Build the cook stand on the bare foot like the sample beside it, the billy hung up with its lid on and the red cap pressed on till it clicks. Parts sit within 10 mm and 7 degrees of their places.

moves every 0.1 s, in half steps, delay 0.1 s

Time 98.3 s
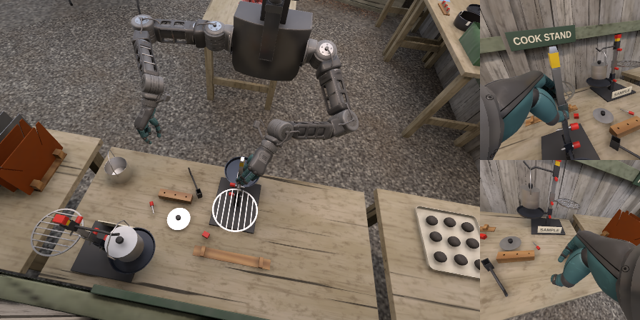C557 R421713410524595479434500424019t515523625i515571626m507544574r490540566e401664526 L513703359448584484518529594022t517470624i523431626m506434625r489457556e624697425

L500534500
L500520500
L500512500
hold
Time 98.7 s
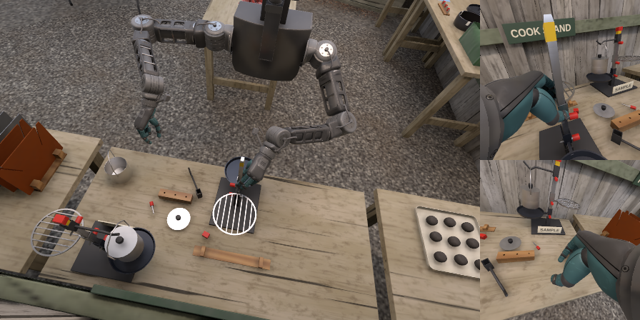C557 R421713410524595479434500424019t515523625i515571626m507544574r490540566e401664526 L513710359448584484518530594022t517470624i523431626m506434626r489457556e625699427

hold
L500502500500498500500t501473489i499515496m499514494
Lt500488497i500506499m500506498
Lt500501500i500499500m500499500
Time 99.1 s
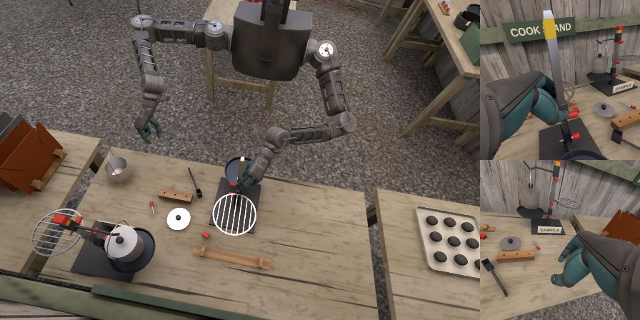C557 R421713410524595479434500424019t515523625i515571626m507544574r490540566e401664526 L513710359448584484518529594022t517470624i523431626m506434626r489457556e624699427

Lt500503500i500498500m500498500
Lt500505500i499496500m500496500
Lt499513500i500489499m500489499r500501504
Lt498512500i500492499r501502506
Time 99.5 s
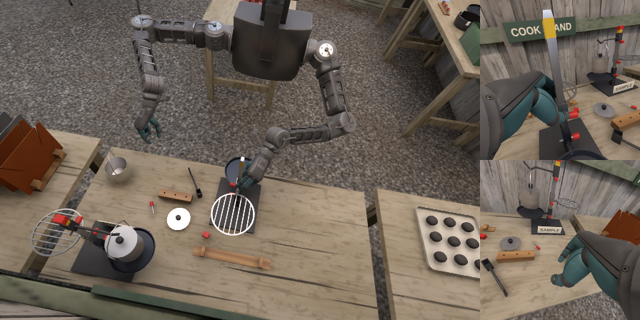C557 R421713410524595479434500424019t515523625i515571626m507544574r490540566e401664526 L513710359448584484518529594031t517474624i523427626m506430626r489457556e624700427

Lt498507500i501498499m500495499r501502507
Lr500501505
Li500502500m500501500r500500504
hold
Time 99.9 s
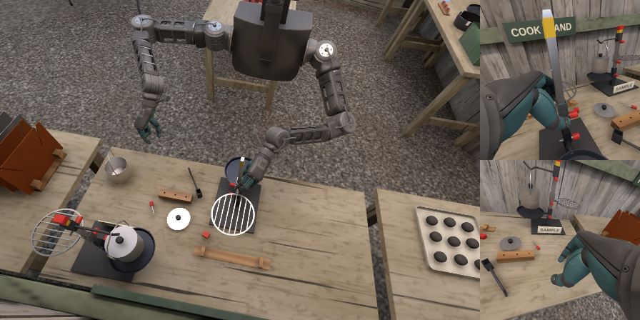C557 R421713410524595479434500424019t515523625i515571626m507544574r490540566e401664526 L513710359448584483518530594047t515484624i524422625m506422625r490460564e624700427

hold
Lr500500501
hold
hold
L499500503
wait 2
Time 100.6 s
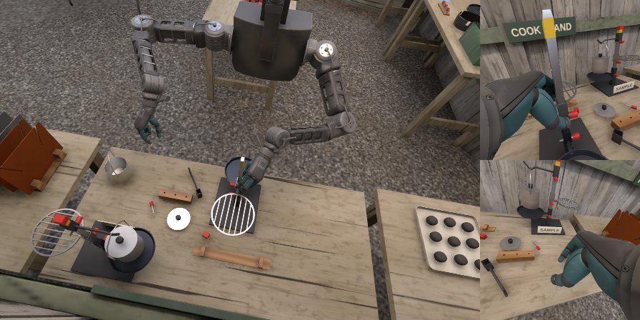C557 R421713410524595479434500424019t515523625i515571626m507544574r490540566e401664526 L513710359448584483518530594046t515484624i523423625m506423625r490460566e624700427

hold
L520492495
L539484491500502500500
L549480489
